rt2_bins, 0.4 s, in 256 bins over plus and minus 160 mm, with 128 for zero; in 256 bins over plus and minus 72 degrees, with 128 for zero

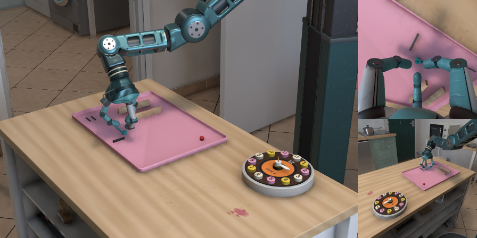R 577 129 30, 0 0 -100, 39 -92 0, 27, tips 0 -22 137, 18 11 137, -19 11 137. Base. Camera 684 1746 860, -15 -88 -45, -98 18 -2

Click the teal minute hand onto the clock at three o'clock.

0 128 128 112 128 128 127 209 128 128 128 128 128 128 128 128 128 128 128 128
